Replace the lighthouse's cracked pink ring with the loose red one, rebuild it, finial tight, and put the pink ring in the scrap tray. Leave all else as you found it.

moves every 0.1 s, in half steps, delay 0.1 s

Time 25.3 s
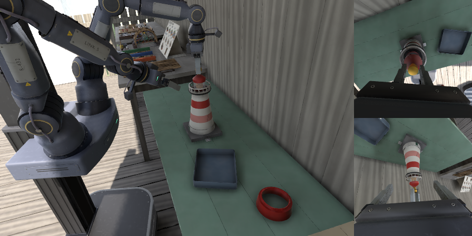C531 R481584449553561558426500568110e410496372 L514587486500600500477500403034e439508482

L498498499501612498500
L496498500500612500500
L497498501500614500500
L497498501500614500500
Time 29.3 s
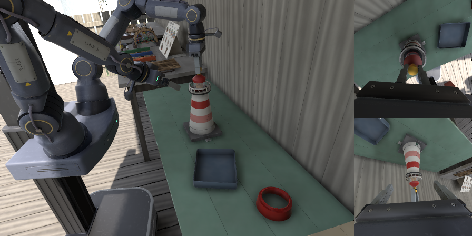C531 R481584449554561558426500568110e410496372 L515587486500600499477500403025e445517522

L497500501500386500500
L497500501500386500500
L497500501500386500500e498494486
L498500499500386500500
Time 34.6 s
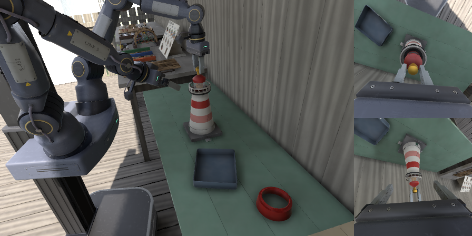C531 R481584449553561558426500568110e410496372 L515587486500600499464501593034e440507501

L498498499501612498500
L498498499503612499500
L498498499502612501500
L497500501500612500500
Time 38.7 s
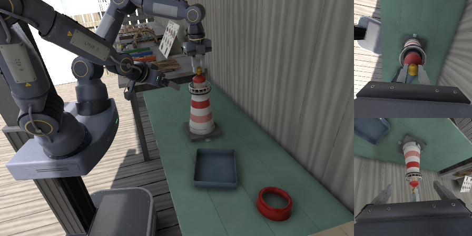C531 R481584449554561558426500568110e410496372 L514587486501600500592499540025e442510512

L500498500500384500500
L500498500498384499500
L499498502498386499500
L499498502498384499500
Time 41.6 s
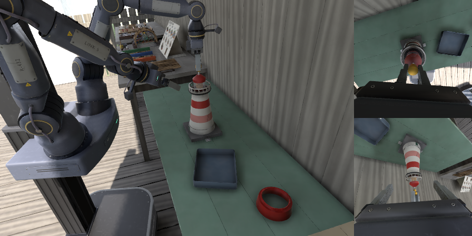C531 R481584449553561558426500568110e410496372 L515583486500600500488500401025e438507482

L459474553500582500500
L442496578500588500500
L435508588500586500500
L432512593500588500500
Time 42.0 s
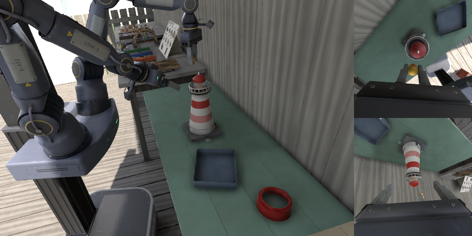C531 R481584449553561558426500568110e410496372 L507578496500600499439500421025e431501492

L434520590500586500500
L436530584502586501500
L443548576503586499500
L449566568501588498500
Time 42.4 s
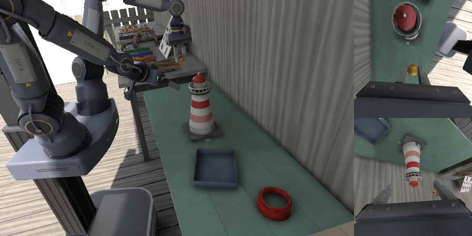C531 R481584450553561558426500568110e410496372 L494583515500600499404500472025e421497507

L460586551500588500500
L473598535502588501500
L485608520502588501500
L491610509500588500500
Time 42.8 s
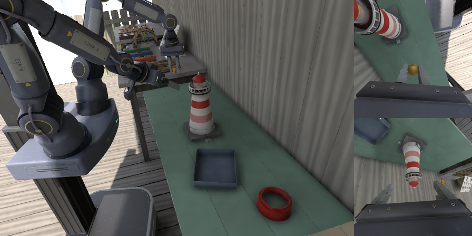C531 R481584450553561558426500568110e410496372 L486600527500600500406500534025e421498515

L494610504500588500500
L496612503501588498500
L497610501501588498500
L497608501501586498500
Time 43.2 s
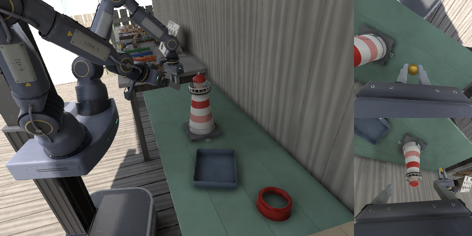C531 R481584450554561558426500568110e410496372 L485624528500600500445500583025e434506520

L496610503500586500500
L496606503500580500500
L497594501500552500500
L497578501
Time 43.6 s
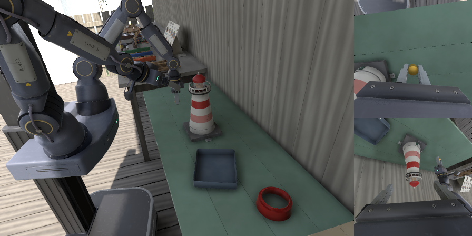C531 R481584450554561558426500568110e410496372 L485647529500600500503500600025e446520527

L497558501
L497538501
L500526500
L498522499501500498520
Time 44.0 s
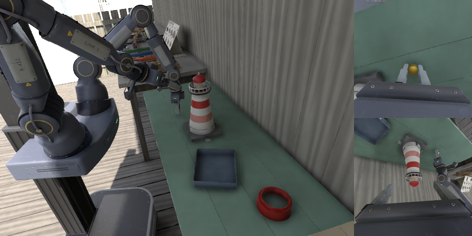C531 R481584450554561558426500568110e410496372 L485661529500600500512500599025e453530528

L498512499
hold
L498502499
hold
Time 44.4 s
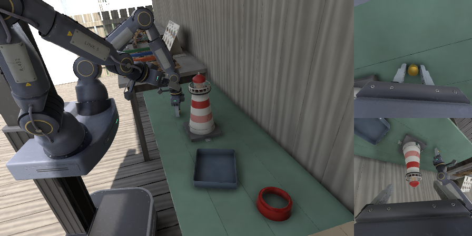C531 R481584450554561558426500568110e410496372 L485664529501600500512500599044e455532528

hold
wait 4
L500498500
hold
hold
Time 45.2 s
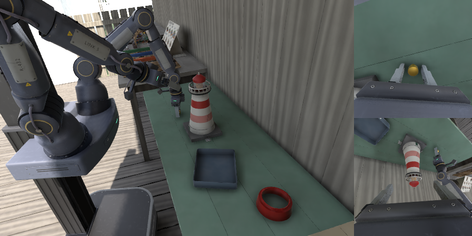C531 R481584450553561558426500568110e410496372 L485664529501600500512500599045e455533528

hold
L498480499
L498460499498500499508
L498438495499500493500
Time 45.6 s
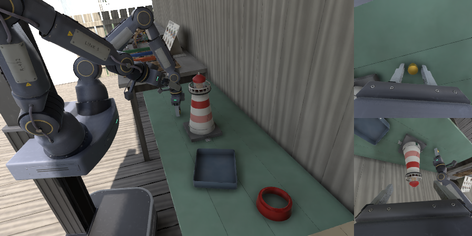C531 R481584450553561558426500568110e410496372 L485662529501600500512500599045e455532528

L500428491498500486515
L504440484498500474500
L506462480495500466518
L505476478496500464500
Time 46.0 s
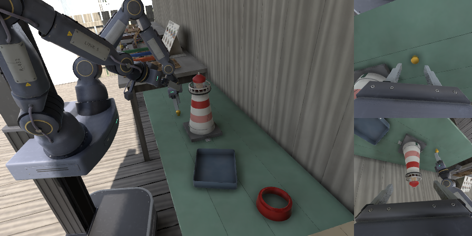C531 R481584450553561558426500568110e410496372 L485649527514599498511500599066e446521528

L505476478497500462507
L505474478495500461500
L504474479495500461507
L506474480495502461500
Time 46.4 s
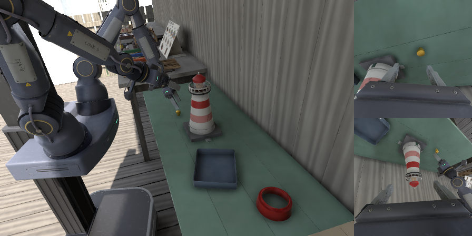C531 R481584450553561558426500568110e410496372 L487644522540591495511500599080e441516529

L505476478497502462507
L506478476494502463500
L509478473494504463504
L510480471492504462500
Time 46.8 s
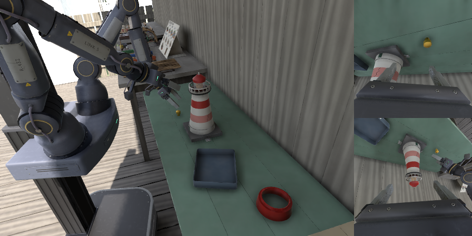C531 R481584450553561558426500568110e410496372 L488640518563578491513501599092e440517531

L511482470492506462504
L509484469492508462500
L511484465492510462503
L512488463491510464500
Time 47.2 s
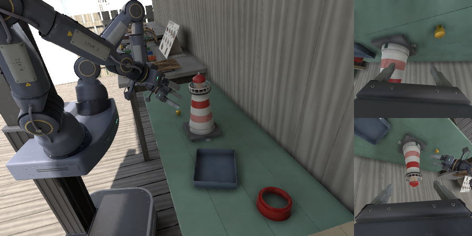C531 R481584450553561558426500568110e410496372 L490636511580558484518502598099e444525536

L514490464491512464503
L514490464491512464500
L512488463491514466504
L511488465491512466500
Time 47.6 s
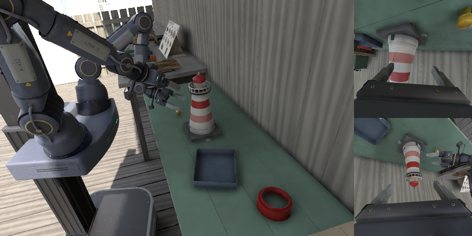C531 R481584450554561558426500568110e410496372 L493635504590535474527502596106e451538541

L509488464490512463500
L508490466491512466500
L508492468491512469504
L506492476494508477500
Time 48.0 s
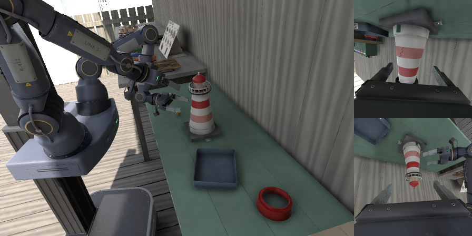C531 R481584450553561558426500568110e410496372 L496633497593510464536502593110e456553544

L502494483497506485500
L500496491498502490500
L498498495
hold
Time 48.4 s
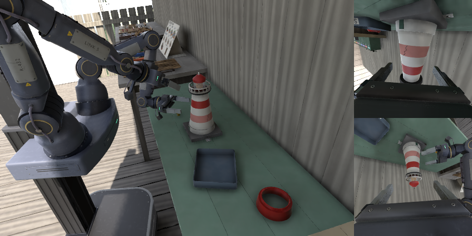C531 R481584450554561558426500568110e410496372 L496632494592499461539500592110e458560544

hold
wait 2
L500498500500502500500
hold
hold
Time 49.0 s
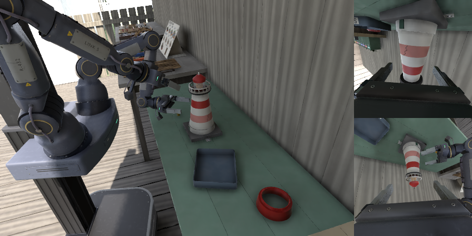C531 R481584450554561558426500568110e410496372 L496632494592499460540500592110e458560544

hold
L514500491
L533500483
L561500473
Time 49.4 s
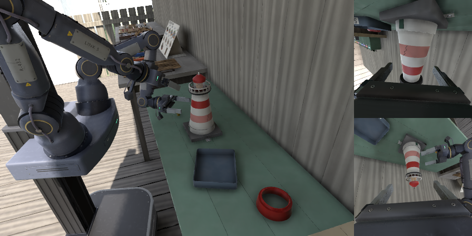C531 R481584450554561558426500568110e410496372 L498632493592499460540500592110e458560543

L576498467502498501500
L573498468
L558498476
L543500482
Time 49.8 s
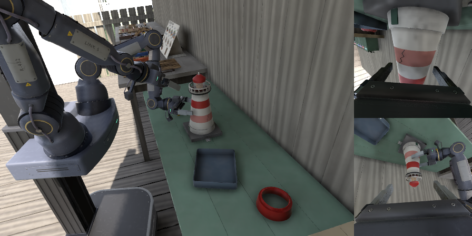C531 R481584450553561558426500568110e410496372 L512632487592500461539500592110e461559537

L532498485
L518498491
hold
hold
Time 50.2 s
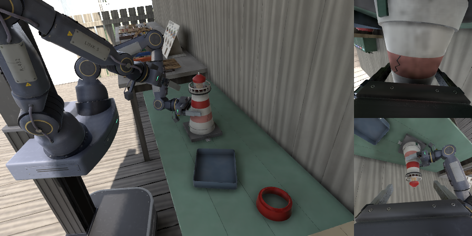C531 R481584450554561558426500568110e410496372 L519632484592500461539500592110e463559534

L498498499500500500460
L498498499500500500460
L498498499500500500460
hold
L497498501500500500460
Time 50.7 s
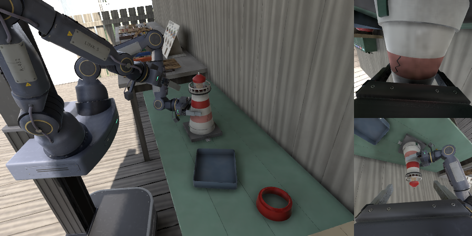C531 R481584450554561558426500568110e410496372 L519632484592500461539500592098e463559534

L497498501500500500490
L497498501500500500490
L498498499500500500490
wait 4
L498488499
L498476499499500497500
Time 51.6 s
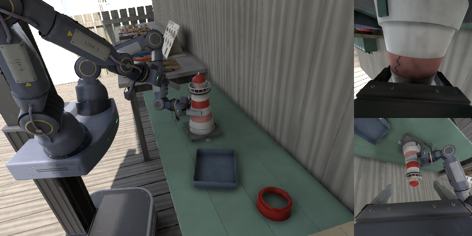C531 R481584450553561558426500568110e410496372 L519632484592500461539500592096e463559534

L498460499499500497500
L498452499
L498442499
L496438498
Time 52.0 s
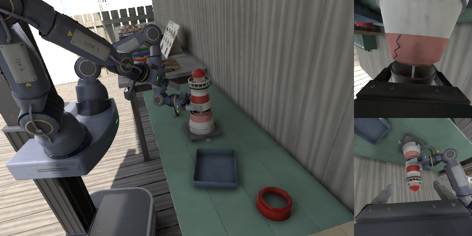C531 R481584450553561558426500568110e410496372 L519624484592500461539500592096e461553535

L498446499
L498460499
L498476499
L498488499
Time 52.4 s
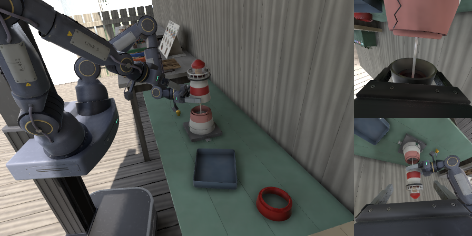C531 R481584450553561558426500568110e410496372 L519615484592500461539500592096e457543535

hold
L498496499
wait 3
L498484499
L498470499
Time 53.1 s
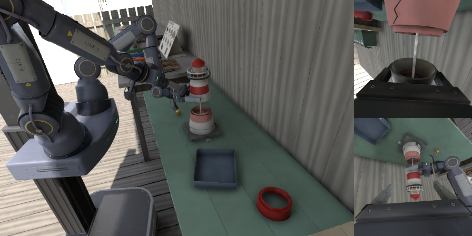C531 R481584450553561558426500568110e410496372 L519614484592499461539500592096e457542535

L498454499
R499502502 L498444499
R504514509500502500500 L498426499
R511532519499504502500 L498410499
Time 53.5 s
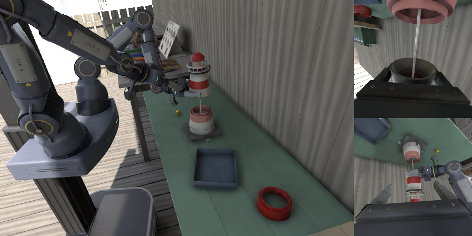C531 R481584450554561558426500568110e410496373 L519606484592500461539500592096e453534535

R520554531497508501500 L497398501
R528576541497510501500 L496388503
R532586548496512503500 L495400522501496498500
R533594549496514503500 L495416545499492497500
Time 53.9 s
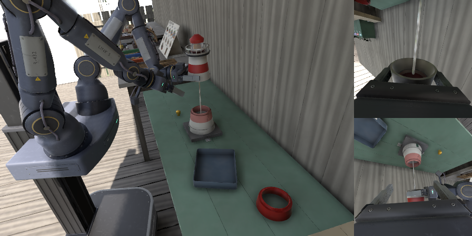C531 R486595456555563555430500571110e420497388 L519586484592500461539500592096e439517534

R534594551498514504500 L493452575499488497500
R534596551498512504500 L491482597500484500500
R533592550498512504500 L490500607500480500500
R529582544497512501500 L489502605500480500500
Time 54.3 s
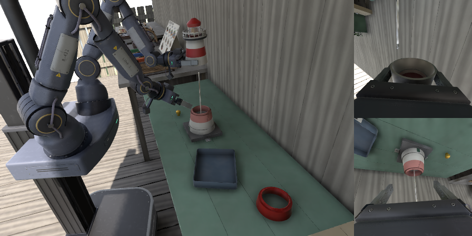C531 R494615467558565548436500577110e435506413 L518575498595499469531500595096e426509535

R521562533499508502500 L487500604501482498500
R513544523499506502500 L488500606500482500500
R508520511 L490500594500482500500
R503508504 L493500580500484500500
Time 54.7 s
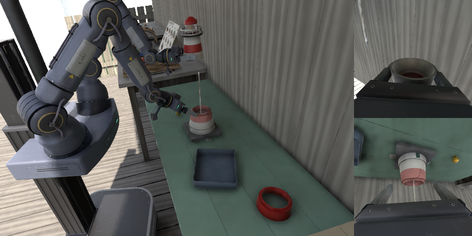C531 R499629474560567543442500581110e441517428 L516576521598499482518500598096e421508539

L492500559501488498500
L495498540501492498500
R498498499 L496498521
hold
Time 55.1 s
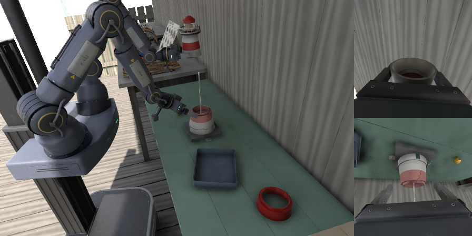C531 R499630475561567543442500581110e442518429 L515577535600499490510500600096e419509541

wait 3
L497496496
R497496496 L496494495
R496496495 L496494494500500500500
hold
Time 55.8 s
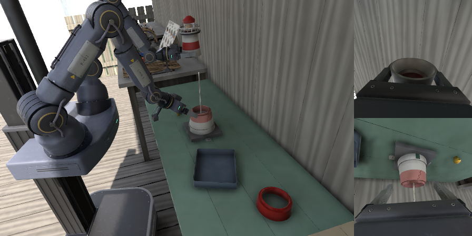C531 R499630475561567543442500581110e442518429 L515577535600499491509500600096e419509541

hold
L498498499
R500500500
R512504508
R525512517
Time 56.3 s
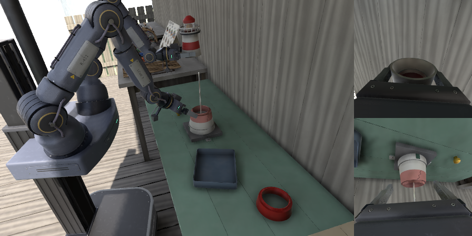C531 R499630475561567543442500581110e442518429 L515577535600499491509500600096e419509541

R544520532
R554526539
R551522535
R542518528
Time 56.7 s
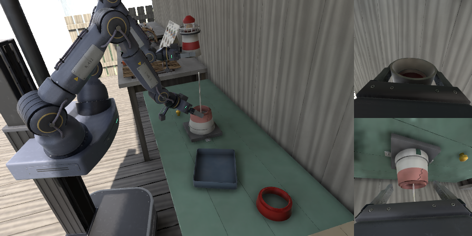C531 R508634481560567543442500581110e446525433 L515577535600499491509500600096e419509541

R531512523
R524508519
R513504509
hold
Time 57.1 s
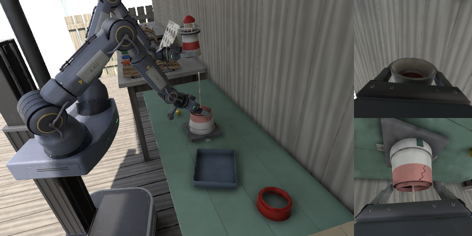C531 R516638486560567543442500581110e449531436 L515577535600499491509500600096e419509541

hold
R498496499501502498495
hold
R498498499500500500500
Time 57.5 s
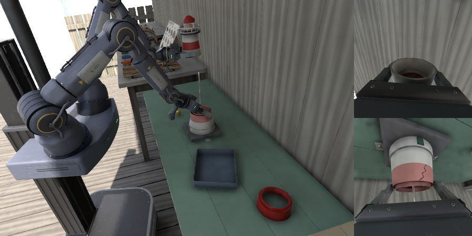C531 R516638487561567543442500582110e449531436 L515577535600499491509500600096e419509541

hold
R499498497500500500495
R498498499500500500495
hold
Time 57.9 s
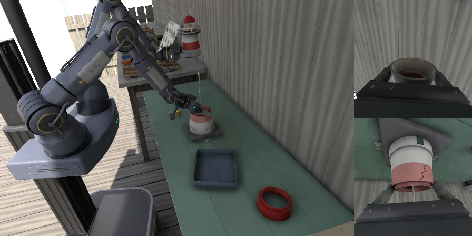C531 R516638487561567543442500582103e449531436 L515577535600499491509500600096e419509541

hold
R497498496501500498495
hold
R499498497500500500500
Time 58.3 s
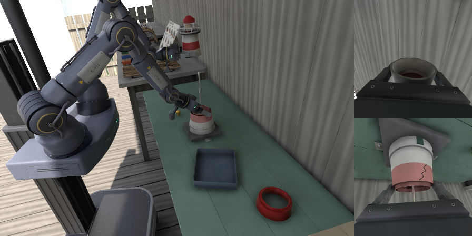C531 R516638487561567543442500582103e449532436 L515577535600499491509500600096e419509541

R498498499
hold
R498496499
R498484499
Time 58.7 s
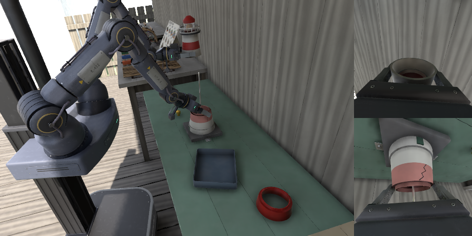C531 R516638487561567543442500582103e449531436 L515577535600499491509500600096e419509541

R499468497
R497448496
R496430498
R498408499
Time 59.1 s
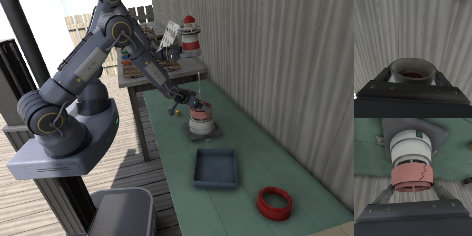C531 R516630487561567543442500582103e447527435 L515577535600499491509500600096e419509541

R498394499
R498386499
R496388498
R498388499
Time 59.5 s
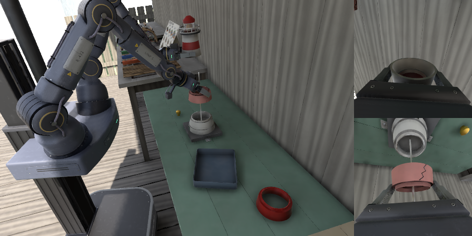C531 R516609487561567543442500582103e437515430 L515577535600499491509500600096e419509541

R499384497
R499388497
R498388495
R499404472500504500500
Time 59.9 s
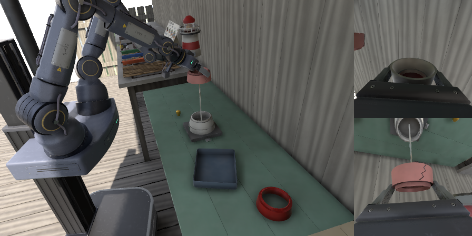C531 R516585487561567543442500582103e426505425 L515577535600499491509500600096e419509541

R503422445500508500500
R507460416501514498500
R508492396501516498500
R508508383500518500500
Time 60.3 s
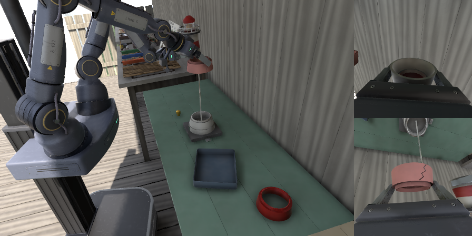C531 R517573474564567539448500586103e419499418 L515577535600499491509500600096e419509541

R509512381500518500500
R508520387500518500500
R508528389500518500500
R507542395500516500500
